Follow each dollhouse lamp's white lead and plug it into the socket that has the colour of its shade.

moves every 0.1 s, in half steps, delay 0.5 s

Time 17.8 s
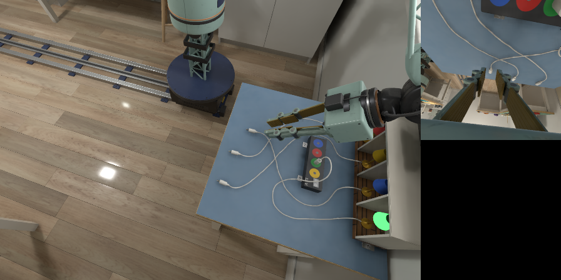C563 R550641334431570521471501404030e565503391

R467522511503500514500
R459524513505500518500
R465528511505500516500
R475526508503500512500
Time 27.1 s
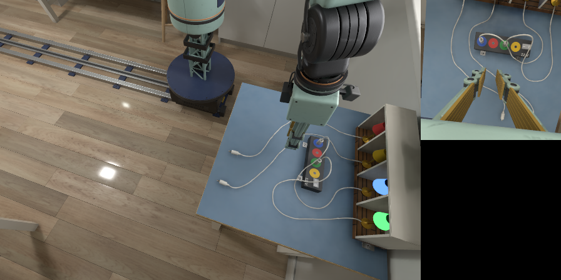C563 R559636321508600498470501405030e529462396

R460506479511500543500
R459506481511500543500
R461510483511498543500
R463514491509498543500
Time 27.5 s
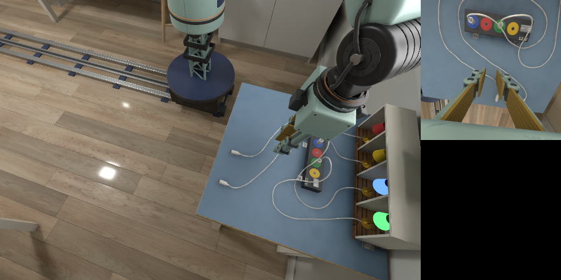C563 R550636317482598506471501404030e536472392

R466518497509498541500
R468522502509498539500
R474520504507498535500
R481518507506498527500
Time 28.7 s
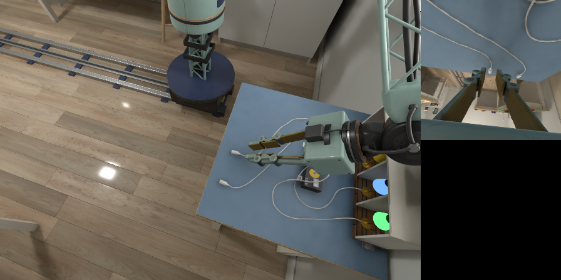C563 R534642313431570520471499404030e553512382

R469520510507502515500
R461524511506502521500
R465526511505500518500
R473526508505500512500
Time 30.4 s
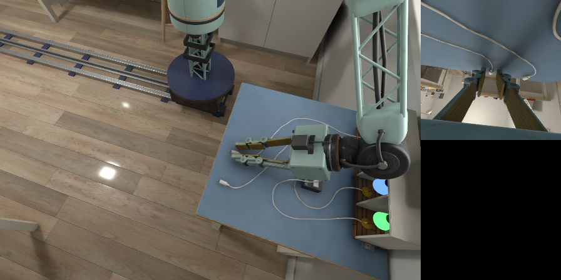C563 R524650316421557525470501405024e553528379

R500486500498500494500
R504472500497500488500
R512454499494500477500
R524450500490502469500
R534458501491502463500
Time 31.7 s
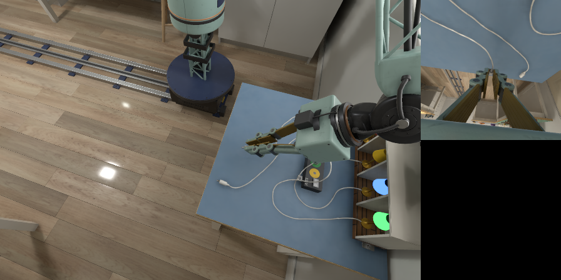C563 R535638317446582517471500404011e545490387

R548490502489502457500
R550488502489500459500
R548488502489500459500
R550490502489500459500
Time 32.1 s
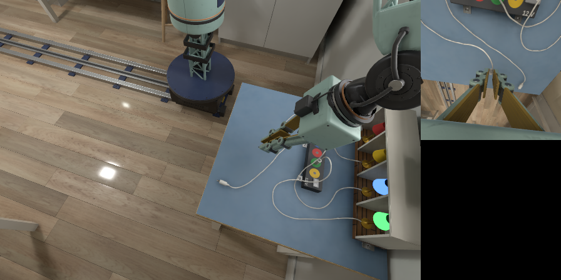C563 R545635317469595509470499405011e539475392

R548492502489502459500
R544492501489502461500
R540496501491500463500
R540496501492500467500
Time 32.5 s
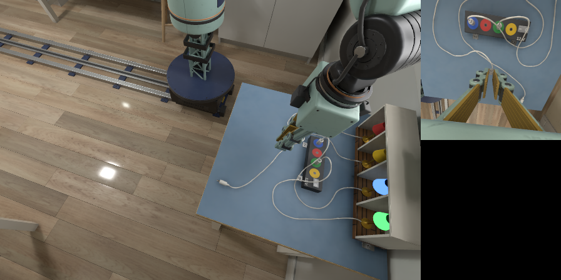C563 R555633318495600501470500405011e532464396

R538496501492500469500
R536496501492500469500
R534506501492500469500
R534518497492500471500
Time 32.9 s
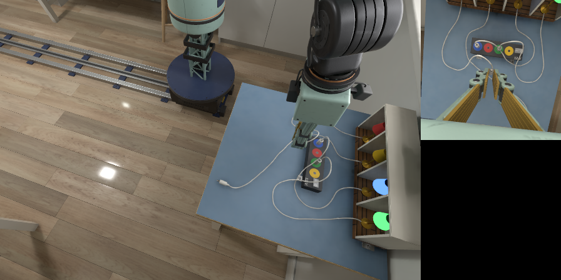C563 R565631319520598493469500405011e526458398

R531528494492500473500
R523530492492500477500
R515530493493500483500
R508520495
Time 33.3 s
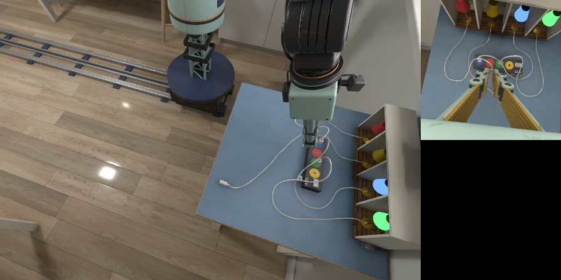C563 R572631319539591487468500405011e522458396

R504506498
hold
hold
hold
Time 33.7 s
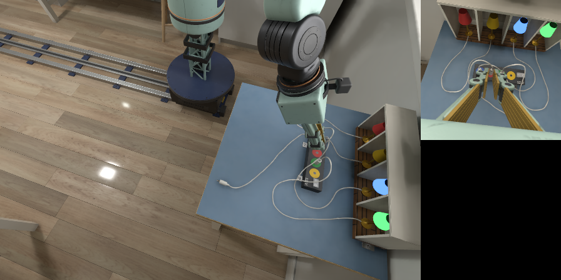C563 R578636318552584483468500405011e520465392

hold
R500504500
R502508502
R502512502
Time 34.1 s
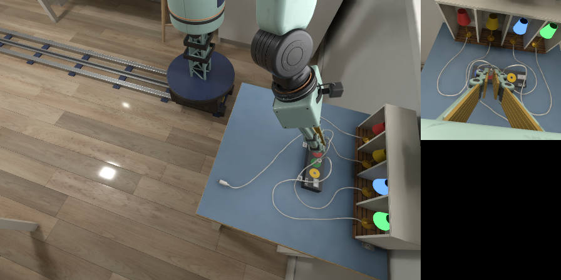C563 R579637318554582482468500405011e519466391

R502512500
R500512500
R500512500
R500512500
R500514500
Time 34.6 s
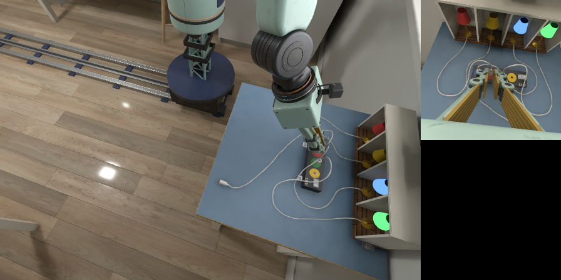C563 R579639318554582482468500405011e520467390

R500518500
R500520500
R500524500
R500526500502500502500
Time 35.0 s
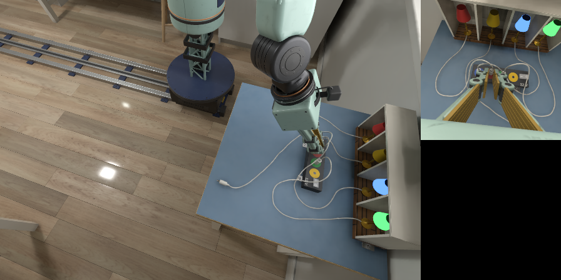C563 R579641318554582482468500405011e520468389

R500528502
hold
R500500500500500502500
R500500500502500504500
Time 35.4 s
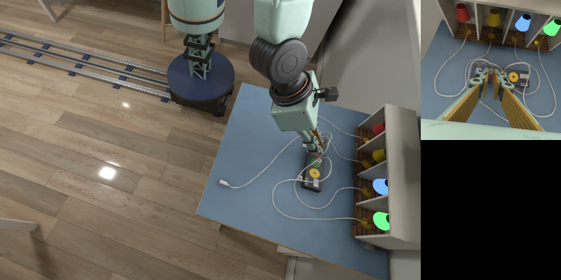C563 R579641318555581481469500405011e519470389

hold
hold
hold
hold
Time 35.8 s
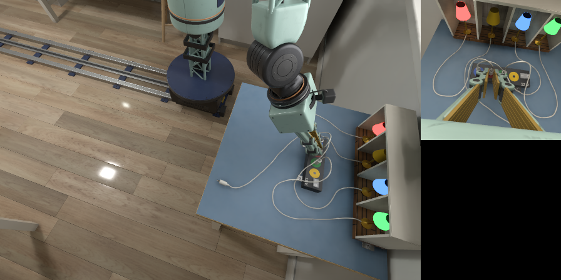C563 R579643318556581481469500405011e519470388

R500500500504500502510
hold
hold
hold
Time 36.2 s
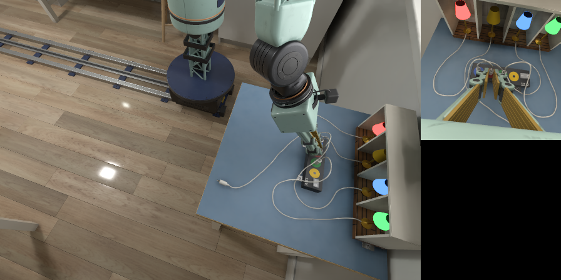C563 R579643318555581481468499405011e520470389

R496498502
R484488505500500502500
R469478506502500506500
R456472499505500514500
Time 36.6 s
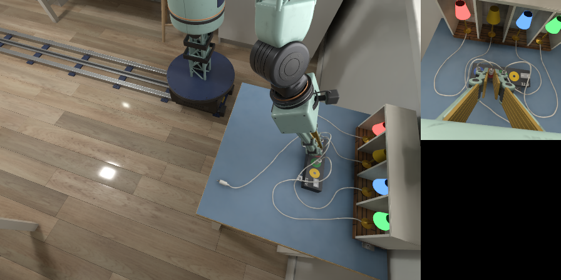C563 R579643318554582483469501405022e520470389

R451476488508500521500
R451482480508500525508
R458490477508500525500
R466496473508500525500
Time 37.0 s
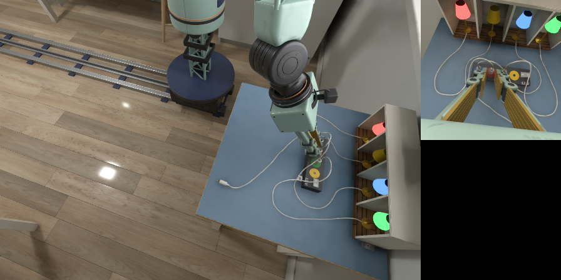C563 R577641318553583482468500405022e518467390

R468500471508502527500
R464500471508502529500
R462498469508502529500
R459500465510502531500
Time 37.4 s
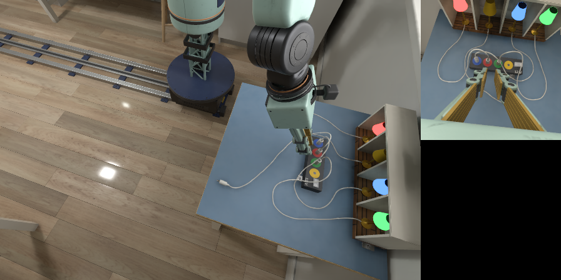C563 R567637316542590486468500405027e517463392

R455502460511502535500
R449502456511502541500
R444502452513502543500
R444502452513502543500
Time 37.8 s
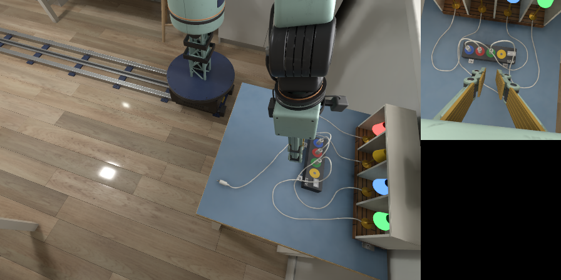C563 R560636311526596492468501405030e520465391

R442504451513502543500
R444504452511502545500
R446506452511502543500
R447508456513502543500
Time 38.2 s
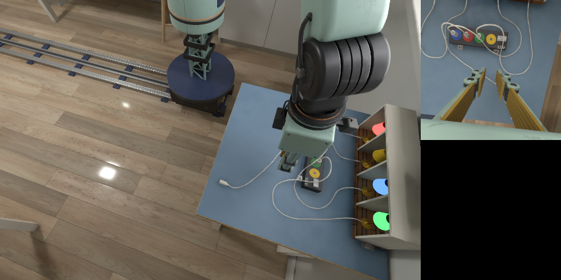C563 R550636303504600501467502406030e525476387

R450510466511502541500
R456516477511500541500
R461518489511500539500
R466522495511498539500
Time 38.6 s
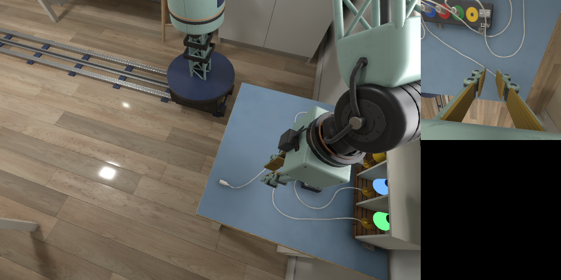C563 R538636293477597512465503407030e531497379

R472520504511498535500
R481516507508498529500
R487512507504500520500
R494506506
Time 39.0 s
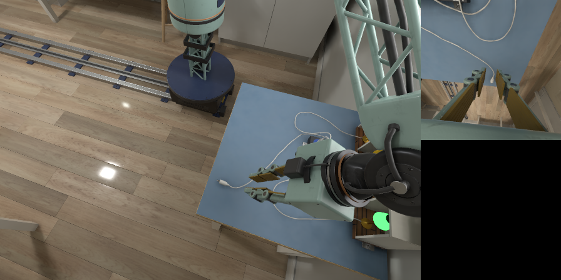C563 R529638287454587521463503407030e535525373

R498502502502498506500
hold
hold
hold
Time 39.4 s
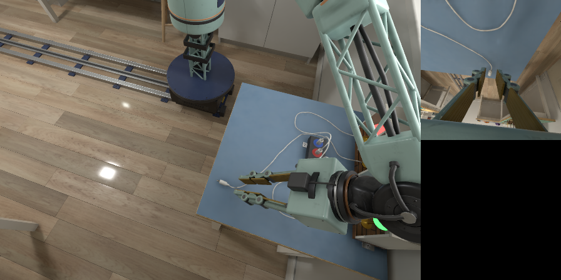C563 R524642287439575526462502407030e539547373

hold
R500498498
hold
hold
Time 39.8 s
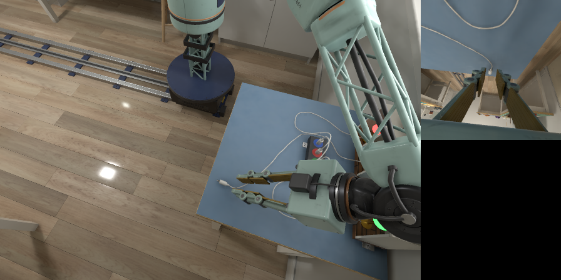C563 R523642287437573526463501407030e540549373

hold
R490506503502502504500
R479512508501502508500
R467522515505504514500
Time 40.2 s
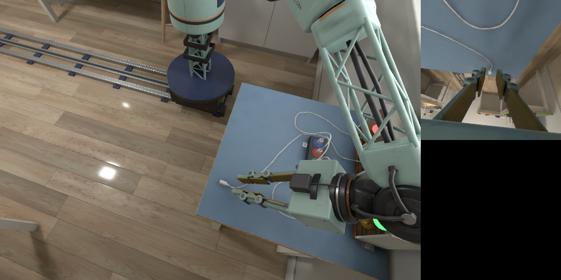C563 R523642287436572526463501407030e540550373

R460522519505504516500
R465530513505502514500
R473520512503502510500
R487520507502500506500
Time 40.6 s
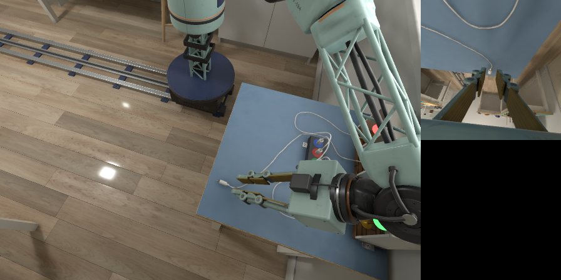C563 R522643287435571527462501407030e540552373

R492514503502500504500
R498506502
hold
R500502500500500500490
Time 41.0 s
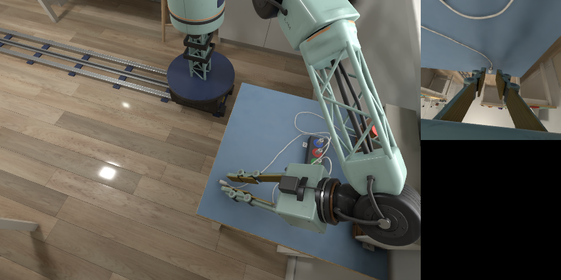C563 R515647290430565530460500408030e539562373

R500502500500500500470
hold
hold
hold
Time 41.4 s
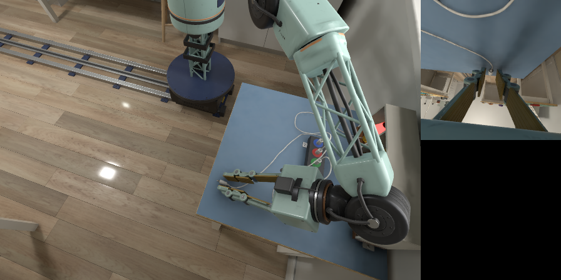C563 R514649291429563531460500408030e539566373

hold
hold
hold
R500488498498500494500
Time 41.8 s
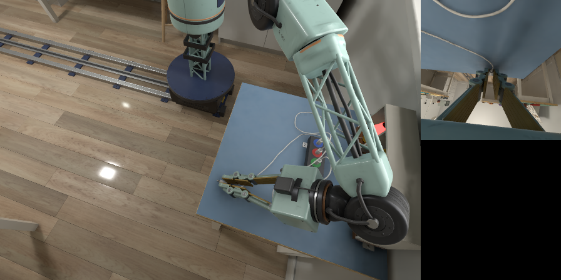C563 R514650291428563531460500408012e539566373

R504474498495500490500
R510462499491500481500
R516462499490500477500
R520462502490500473500
R534468505489500467500
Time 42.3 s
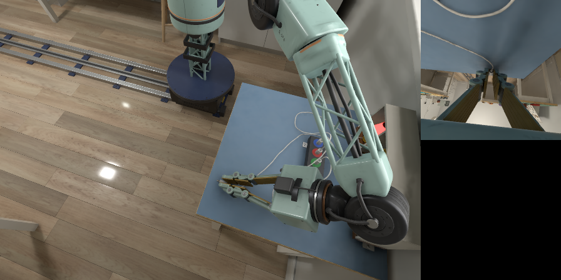C563 R514649291429563531460500408012e538563373

R545474510487500461500
R553480510485498459500
R555484510485498459500
R555484510485498459500
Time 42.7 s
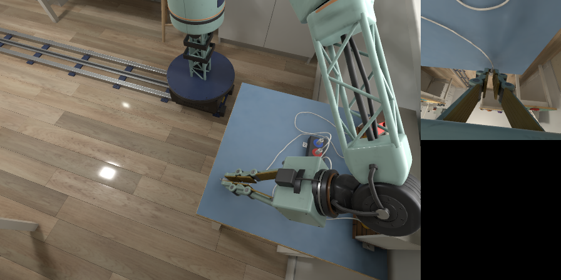C563 R516642291436572526461499408012e537535373

R555484512487498459500
R555486512487498459500
R553488510487500459500
R553488510487500459500
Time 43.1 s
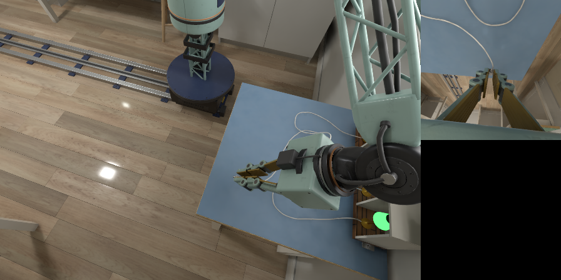C563 R526638293455588517463499407012e534506377

R553488510487498459500
R553490510489496459500
R553490510489496459500
R553492510489498459500
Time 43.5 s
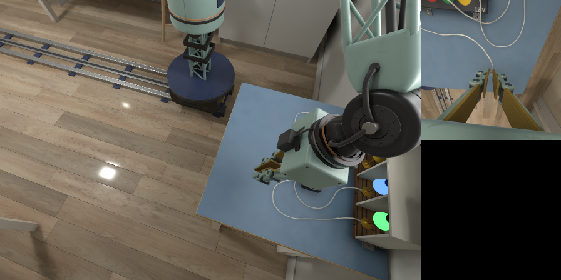C563 R538635296479597507464499407012e529485383

R551492510489498459500
R552494508489496461500
R550494508489496463500
R548496508489498463500
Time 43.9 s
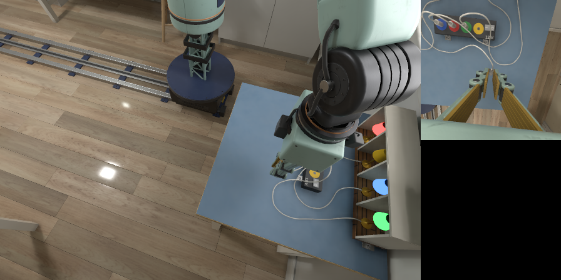C563 R549633298505600497466499406012e523473388

R546496508491498465500
R546504504491496465500
R546518502491496465500
R538530497491496467500
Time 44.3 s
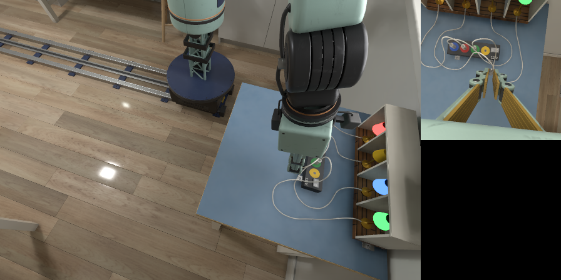C563 R560632301529595489467499406012e518467390

R529534494492498475500
R519530493495500482500
R510518495497500490500
hold
